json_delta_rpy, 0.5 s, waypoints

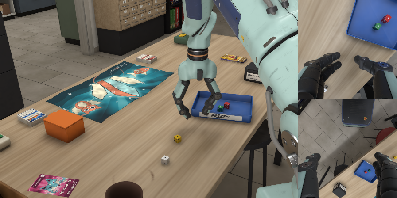R 529 -130 270, 0 0 -100, 0 100 0, 152, tips 0 -92 177, 15 90 178, -15 90 178. L 668 198 70, 1 0 -100, -12 -99 0, 38, tips 0 31 176, 15 -30 178, -15 -29 178. Camera -196 492 578, 88 -15 -46, -18 -98 -4

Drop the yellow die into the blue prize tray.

{"right": {"position": {"x": 0.1, "y": 0.0, "z": 0.0}, "rotation": {"roll": 0.0, "pitch": -0.1, "yaw": 0.0}}, "left": {"position": {"x": -47.3, "y": 74.0, "z": -10.9}, "rotation": {"roll": 0.0, "pitch": 0.3, "yaw": 8.9}, "thumb": {"thumb_x": 0.0, "thumb_y": 0.1, "thumb_z": 0.0}, "index": {"index_x": 0.0, "index_y": -0.4, "index_z": -0.3}, "middle": {"middle_x": 0.0, "middle_y": 0.4, "middle_z": -0.7}}}
